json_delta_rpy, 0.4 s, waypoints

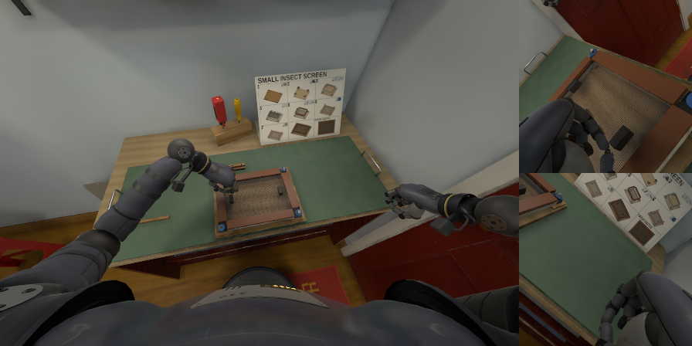R 335 -406 957, 0 0 -100, 95 30 0, 0, tips 17 39 106, 19 51 107, 6 43 68, -10 41 61, -22 40 55. L 434 121 889, 1 0 -100, 12 99 0, 0, tips 18 -34 106, 19 -55 108, 6 -44 69, -10 -41 62, -22 -40 55. Base. Head 0 55. Camera 122 0 1456, 57 0 -82, 0 -100 0

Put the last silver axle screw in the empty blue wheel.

{"right": {"position": {"x": 0.0, "y": 0.0, "z": -0.1}, "thumb": {"thumb_x": 0.6, "thumb_y": 1.9, "thumb_z": -1.2}, "index": {"index_x": 0.7, "index_y": -1.7, "index_z": -1.3}, "middle": {"middle_x": -0.1, "middle_y": 0.0, "middle_z": 0.0}, "ring": {"ring_x": -0.1, "ring_y": 0.1, "ring_z": 0.0}, "little": {"little_x": 0.3, "little_y": 0.0, "little_z": -0.2}}, "left": {"position": {"x": -94.1, "y": 3.0, "z": -0.5}, "rotation": {"roll": 0.0, "pitch": 0.6, "yaw": -9.3}, "thumb": {"thumb_x": 0.5, "thumb_y": -3.0, "thumb_z": -1.4}, "index": {"index_x": 0.2, "index_y": 2.5, "index_z": -1.2}, "middle": {"middle_x": -0.1, "middle_y": 0.0, "middle_z": -0.1}, "ring": {"ring_x": 0.0, "ring_y": -0.1, "ring_z": -0.1}, "little": {"little_x": 0.1, "little_y": 0.0, "little_z": -0.1}}}
